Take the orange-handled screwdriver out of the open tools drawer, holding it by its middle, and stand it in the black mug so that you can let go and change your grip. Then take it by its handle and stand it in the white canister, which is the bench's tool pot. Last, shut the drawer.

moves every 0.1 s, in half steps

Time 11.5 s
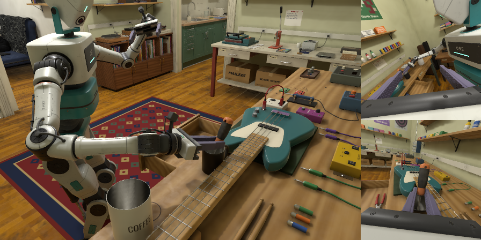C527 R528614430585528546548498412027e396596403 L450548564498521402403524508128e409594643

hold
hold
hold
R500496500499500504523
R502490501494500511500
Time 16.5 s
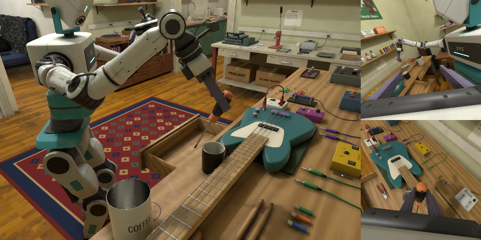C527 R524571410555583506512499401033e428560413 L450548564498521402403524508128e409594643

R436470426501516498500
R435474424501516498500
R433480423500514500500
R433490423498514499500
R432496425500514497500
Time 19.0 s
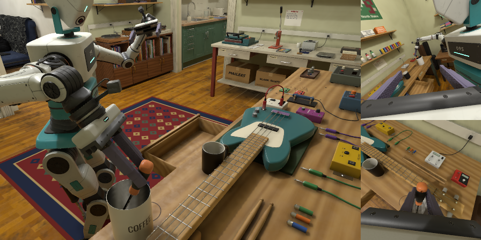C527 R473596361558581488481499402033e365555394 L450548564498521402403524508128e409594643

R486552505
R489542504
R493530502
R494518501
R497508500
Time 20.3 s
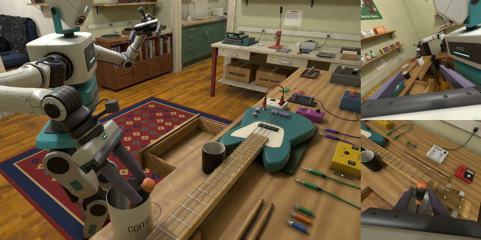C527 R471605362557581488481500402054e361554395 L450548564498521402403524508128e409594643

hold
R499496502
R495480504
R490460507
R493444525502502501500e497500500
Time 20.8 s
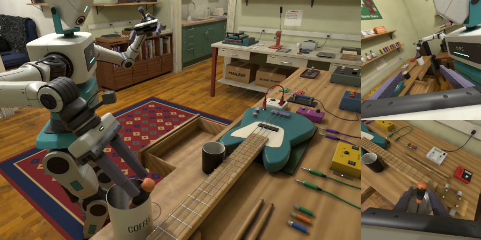C527 R469599363557581488480500402054e360553395 L450548564498521402403524508128e409594643

R499440547500504503500
R511458571501506506500
R521480587502508507500
R527494596502508507500
R521502597502508504460e535504494
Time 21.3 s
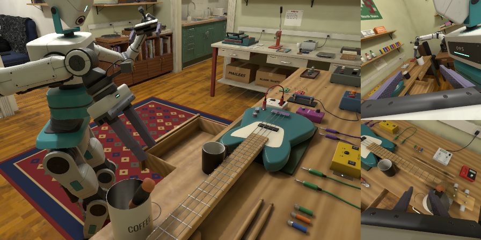C527 R473591385552584485474499403054e364552394 L450548564498521402403524508128e409594643

R515508598502508504460e538510494
R511510600502508504460
R509518600504506505461
R505522598504506505500
R501526597504508505500
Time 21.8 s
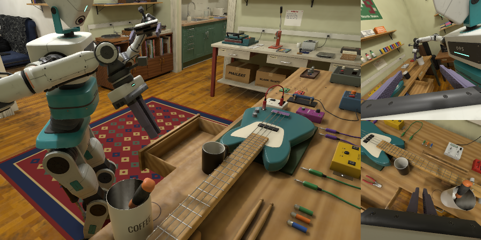C527 R475595413547586483467500406013e376555393 L450548564498521402403524508128e409594643

R501530597504508505500
R498534594502506504500
R495536595502506504500
R491536594504506505500
R489540593504506505500
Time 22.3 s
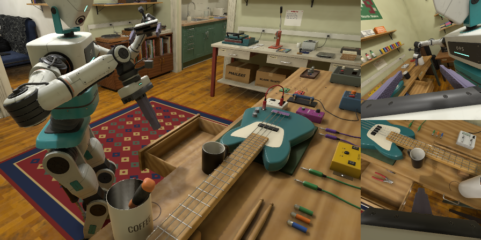C527 R473605439542589482461500408000e396564395 L450548564498521402403524508128e409594643

R488542591502506504500
R488544591502506504500e586538539
R486546590502506504500e583536544
R484546589502504504500e576532546
R483546588502504504500e574516552
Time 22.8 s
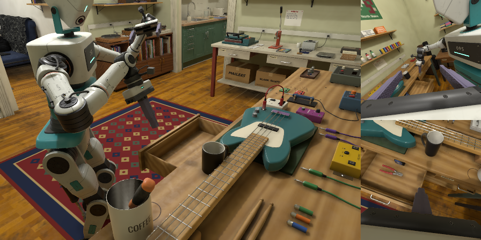C527 R469617464538590481456500410000e419574406 L450548564498521402403524508128e409594643

R481548587502506504500e571502552
R481550587503506502500e567494557
R480552585503504502500e565486563
R478552584502504504500e563486566
R476552583504504505500e558484572
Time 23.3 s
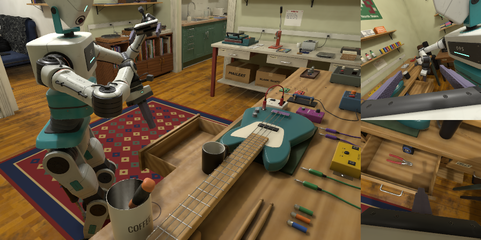C527 R463632488535592480451499413000e438573424 L450548564498521402403524508128e409594643

R478554581503504502500e551496578
R479558577503504502500e541516577
R485572562503504502500
R493584542503502502500
R501580518
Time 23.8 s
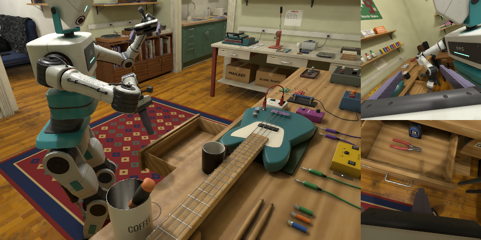C527 R459651504532593480448500415000e448579443 L450548564498521402403524508128e409594643

R506570502
R508558496
R506542495
R502522497
R500506500500500500500
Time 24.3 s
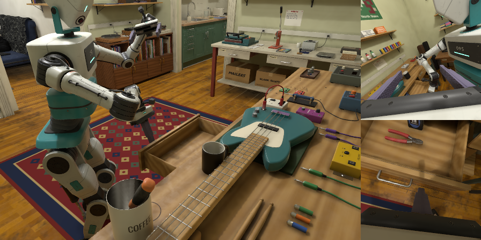C527 R461663504532593481448500414000e446586443 L450548564498521402403524508128e409594643

hold
hold
R518500486
R538500471
R555500459498502496500
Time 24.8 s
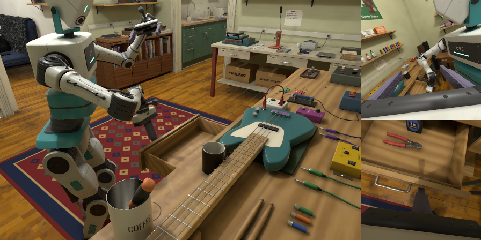C527 R466663500532593481448500414000e445584440 L450548564498521402403524508128e409594643

R565500449496502492500e491476465
R582500437493500490500
R585500432493500490500
R585498432494502488500
R584498431493500487500
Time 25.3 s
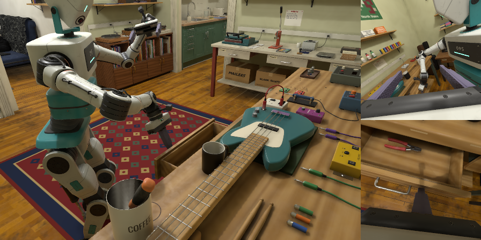C527 R487663484539589476448501415000e442580432 L450548565498521402403524508128e409594643

R585498432491500488500
R585498432493502490500
R580498436493500490500
R572496439495500491500
R562496449e499488494
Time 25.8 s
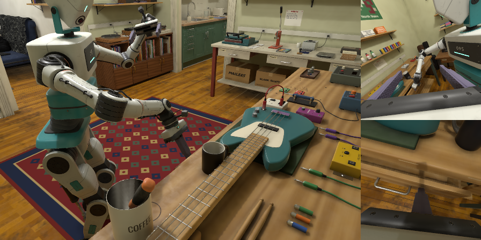C527 R507663468546585473448501415000e439578427 L450548564498521402403524508128e409594643

R550496458496502495500
R536498470
R527498478
R518498483
R513498490
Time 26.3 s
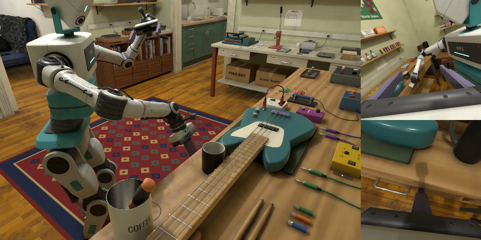C527 R515663462547584472448500415000e440577427 L450548564498521402403524508128e409594643

R510498490
R509498492
R508498493
hold
hold
R488490509498500496533
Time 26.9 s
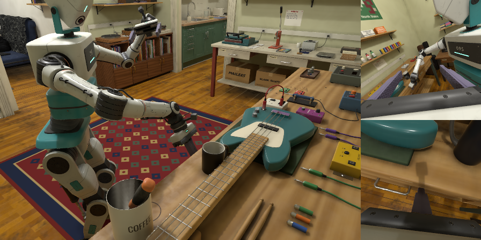C527 R515663462547584472448500415000e440577427 L450548565498521402403524508128e409594643

R468482526498500496540
R446472544498500499540
R435462551499500502540
R438460551499500502540
R446464544500500500540
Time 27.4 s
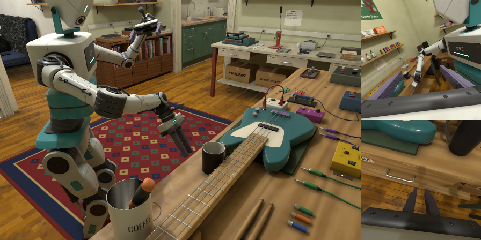C527 R502655472548583471448500415036e440575427 L450548564498521402403524508128e409594643

R458470535500500500540e508488509
R468478526499500502540e508488509
R482490514500500503540e505494506
R494498505502500501534
R500500500
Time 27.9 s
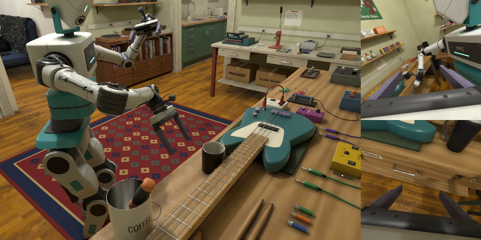C527 R494650478548583471448501415128e441573428 L450548564498521402403524508128e409594643

hold
hold
hold
hold
hold
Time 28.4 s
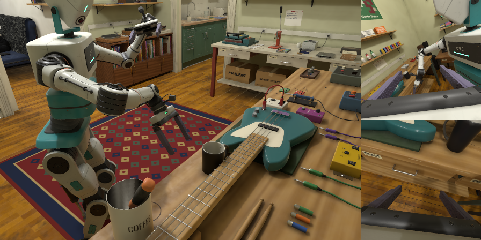C527 R494650478548583471448500415128e441573428 L450548564498521402403524508128e409594643

hold
hold
hold
hold
hold
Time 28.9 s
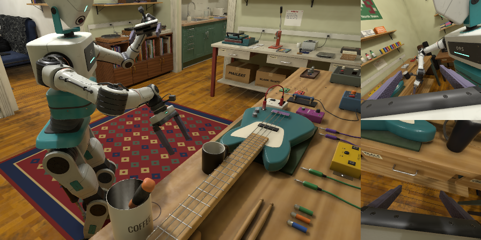C527 R494650478548583471448500415128e441573428 L450548564498521402403524508128e409594643

done
